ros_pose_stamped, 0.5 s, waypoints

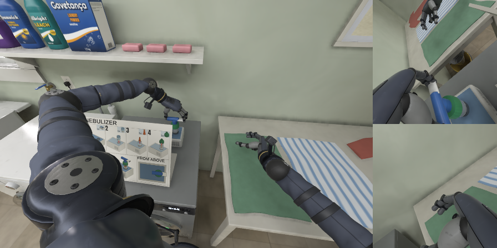R 625 138 154, 15 88 -45, 99 -17 0, 69, tips 15 5 124, 24 88 125, 6 88 125, -10 40 66, -21 39 60. L 491 478 179, 13 9 -99, -58 82 -1, 84, tips 14 2 124, 24 -97 125, 6 -97 125, -10 -43 56, -22 -42 51. Base. Head 42 42. Camera 110 54 647, 55 50 -67, 67 -74 0
right_pose: {position: {x: 0.6249, y: 0.1384, z: 0.1545}, orientation: {x: -0.651, y: -0.548, z: -0.403, w: 0.337}}
right_gripper: {position: 0.0688}
right_thumb: {thumb_x: 0.0152, thumb_y: 0.0046, thumb_z: 0.1242}
right_index: {index_x: 0.0239, index_y: 0.0883, index_z: 0.1251}
right_middle: {middle_x: 0.0061, middle_y: 0.0885, middle_z: 0.1247}
right_ring: {ring_x: -0.0101, ring_y: 0.0403, ring_z: 0.0662}
right_little: {little_x: -0.0214, little_y: 0.0388, little_z: 0.0596}
left_pose: {position: {x: 0.4910, y: 0.4776, z: 0.1795}, orientation: {x: -0.303, y: 0.950, z: 0.022, w: 0.077}}
left_gripper: {position: 0.0840}
left_thumb: {thumb_x: 0.0139, thumb_y: 0.0019, thumb_z: 0.1242}
left_index: {index_x: 0.0237, index_y: -0.0968, index_z: 0.1252}
left_middle: {middle_x: 0.0064, middle_y: -0.0974, middle_z: 0.1253}
left_ring: {ring_x: -0.0097, ring_y: -0.0426, ring_z: 0.0562}
left_little: {little_x: -0.0220, little_y: -0.0419, little_z: 0.0512}
base: {forward: 0.0000, left: 0.0000, turn_left: 0.000}
head: {pan: 0.731, tilt: 0.732}

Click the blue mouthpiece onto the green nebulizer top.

right_pose: {position: {x: 0.6267, y: 0.1403, z: 0.1537}, orientation: {x: -0.654, y: -0.545, z: -0.403, w: 0.335}}
right_gripper: {position: 0.0691}
right_thumb: {thumb_x: 0.0158, thumb_y: 0.0038, thumb_z: 0.1238}
right_index: {index_x: 0.0239, index_y: 0.0885, index_z: 0.1251}
right_middle: {middle_x: 0.0061, middle_y: 0.0879, middle_z: 0.1247}
right_ring: {ring_x: -0.0101, ring_y: 0.0404, ring_z: 0.0659}
right_little: {little_x: -0.0211, little_y: 0.0388, little_z: 0.0595}
left_pose: {position: {x: 0.4906, y: 0.4788, z: 0.1777}, orientation: {x: -0.306, y: 0.949, z: 0.023, w: 0.072}}
left_gripper: {position: 0.0698}
left_thumb: {thumb_x: 0.0157, thumb_y: -0.0281, thumb_z: 0.1241}
left_index: {index_x: 0.0227, index_y: -0.0817, index_z: 0.1272}
left_middle: {middle_x: 0.0064, middle_y: -0.0833, middle_z: 0.1253}
left_ring: {ring_x: -0.0099, ring_y: -0.0420, ring_z: 0.0566}
left_little: {little_x: -0.0213, little_y: -0.0411, little_z: 0.0516}
base: {forward: 0.0000, left: 0.0000, turn_left: -0.001}
